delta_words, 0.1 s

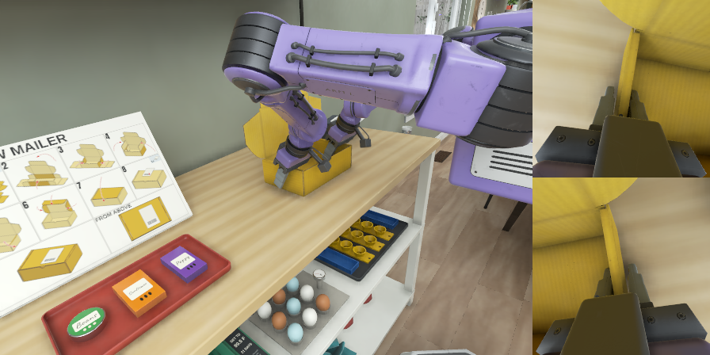R 176 398 960, -33 88 35, 72 0 69, 24. L 10 396 800, -33 88 35, 72 0 69, 23. Base. Camera 423, -4 43 90, 100 10 0

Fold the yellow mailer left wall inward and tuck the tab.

R left 1 down 2 tipaway 0 open 5 L down 2 tipaway 0 B500500500
